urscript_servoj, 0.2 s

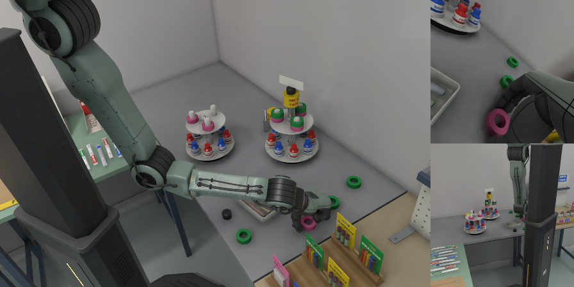R joints 76 8 81 30 -67 -57, 302 -459 22, 0 0 -100, 90 -44 0, 57, tips 19 18 149, 31 94 150, 8 94 150, -13 49 79. Torso joints 797. Base. Camera -360 -655 893, 63 47 -62, 50 -86 -14
servoj([1.3305, 0.1426, 1.4127, 0.5257, -1.1630, -0.9873])
rq_move(130)
set_thumb([0.019, 0.018, 0.149])
set_index([0.031, 0.094, 0.150])
set_middle([0.008, 0.094, 0.150])
set_ring([-0.013, 0.049, 0.079])
set_torso([0.797])
set_base([0.000, 0.000, 0.0000])

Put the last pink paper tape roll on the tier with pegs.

rq_move(150)
set_thumb([0.019, 0.023, 0.149])
set_index([0.031, 0.089, 0.150])
set_middle([0.008, 0.089, 0.150])
set_ring([-0.014, 0.049, 0.079])
set_base([0.000, 0.000, -0.0003])
